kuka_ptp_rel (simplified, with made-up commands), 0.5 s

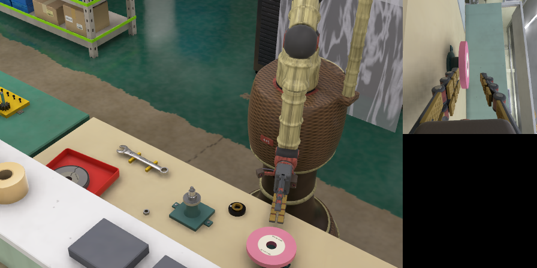R joints -30 15 83 79 1 -85 -90, 562 308 70, 87 49 -5, 4 3 100, 42. Torso joints 243. Camera 1714 1015 1431, -59 -52 -62, -67 74 0

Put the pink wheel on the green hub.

PTP_REL {A1 -0.19, A2 2.09, A3 -0.28, A4 -2.09, A5 0.18, A6 0.26, A7 -0.02}
